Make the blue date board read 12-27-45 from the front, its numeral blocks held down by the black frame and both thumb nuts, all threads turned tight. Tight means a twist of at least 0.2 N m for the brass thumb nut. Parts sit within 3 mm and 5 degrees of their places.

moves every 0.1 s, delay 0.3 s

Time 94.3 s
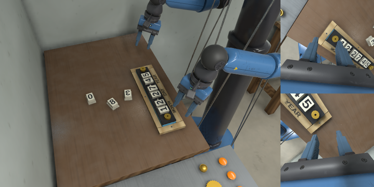C548 R501661470473596490404474513045e589621506 L535661377472596494428483567045e627625398

hold
hold
hold
hold
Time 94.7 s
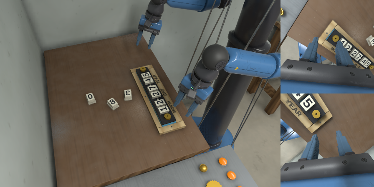C548 R501661470473596490404474513045e590621506 L535661376472596494428483567045e627625398

hold
hold
hold
hold
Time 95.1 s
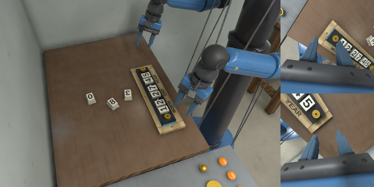C548 R501661470473596490404474513045e590621506 L535661377472596494428483567045e627625398

hold
hold
hold
hold
hold
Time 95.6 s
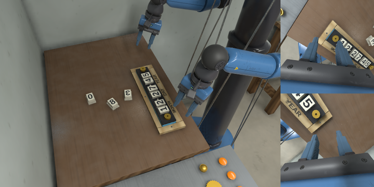C548 R501661470473596490404474513045e590621506 L535661377472596494428483567045e627625398

hold
hold
